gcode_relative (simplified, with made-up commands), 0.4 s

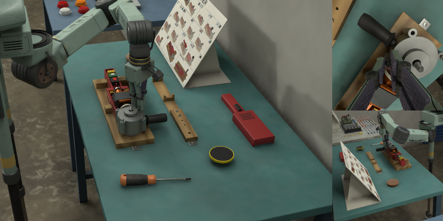R 530 -173 101, 0 0 -100, -82 -58 0, 10. Base. Camera 178 -1494 974, 26 79 -55, 95 -30 3

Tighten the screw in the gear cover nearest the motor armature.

G91 G1 X2.0 Y4.2 Z1.3 A0.1 B0.0 C43.3 S22.6
